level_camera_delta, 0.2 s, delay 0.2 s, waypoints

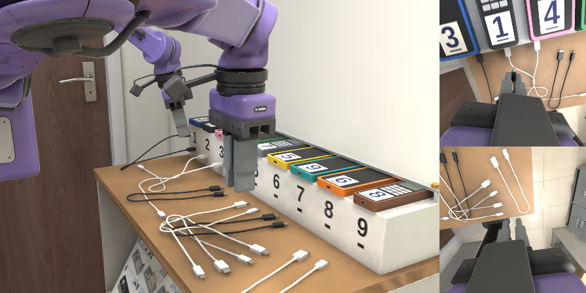R 27 215 584, 0 100 0, 46 0 -89, 14. L -95 278 1120, 22 98 2, 9 1 -100, 8. Base. Camera 387, 0 27 96, 100 0 0

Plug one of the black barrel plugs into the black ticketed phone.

R500500499499499500500 L524490510500456499492 B500500500
